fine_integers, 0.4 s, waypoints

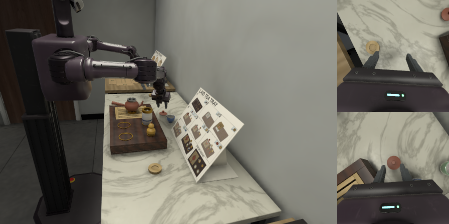R 556 113 73, 24 40 -88, 86 -50 0, 41. L 502 423 105, 37 -19 -91, -47 -88 0, 78. Base. Camera 238 -1038 596, 27 86 -43, 96 -27 7
55571,11303,7342,-24586,-14166,-6168,4054,50174,42318,10523,28866,-7192,6284,7763,0,0,0

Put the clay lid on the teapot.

55745,11299,6911,-24589,-14138,-6204,4054,54415,49241,6213,29875,-4056,6647,7763,13,13,1
